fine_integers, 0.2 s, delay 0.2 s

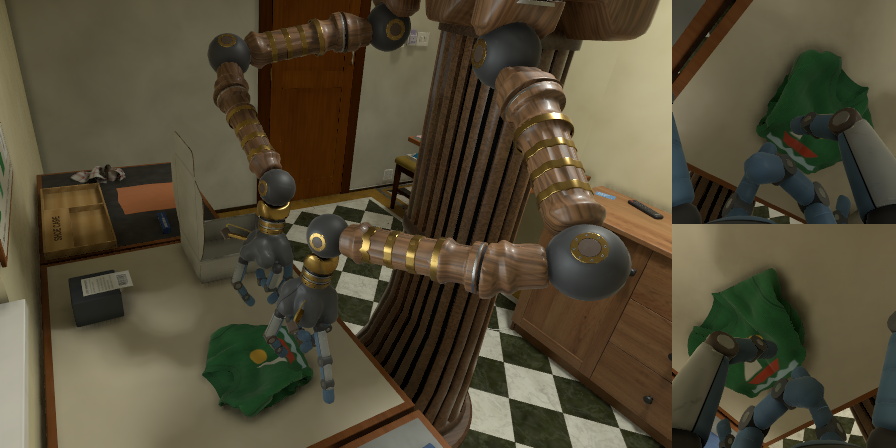R 530 114 885, 14 10 -99, -98 -13 -15, 32, tips 0 -25 177, 146 0 157, 0 27 179, 26 0 113. L 505 297 886, 16 -6 -98, 98 14 16, 32, tips 0 24 177, 146 0 157, 0 -27 179, 26 0 113. Base. Camera 759 968 1568, -38 -80 -47, -92 38 9
52985,11352,88548,-22435,19509,-606,3237,0,-2453,17665,14629,1,15726,-8,2744,17853,2578,2,11344,50542,29682,88566,19598,22374,924,3164,0,2415,17708,14551,0,15742,-49,-2709,17899,2583,0,11350,0,0,0

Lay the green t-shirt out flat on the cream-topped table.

57725,11120,89406,-22927,19918,-254,3214,0,-2488,17674,14547,2,15791,-9,2754,17849,2536,2,11283,54936,31576,89407,19856,22913,284,3171,0,2408,17708,14542,0,15749,-49,-2718,17895,2545,0,11289,-9,-14,1
